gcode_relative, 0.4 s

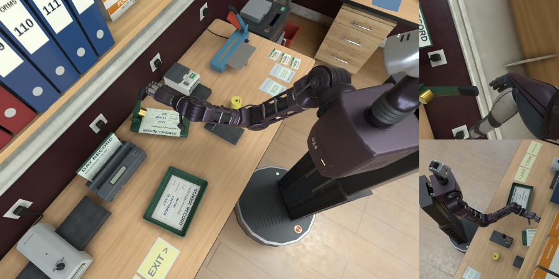R 559 -407 327, 18 -73 -66, 80 -29 53, 81, tips 13 -11 103, 17 89 104, 3 89 105, -10 90 102, -23 86 87. Camera 494 180 1102, -10 -41 -91, -97 23 0

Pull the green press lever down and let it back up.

M2
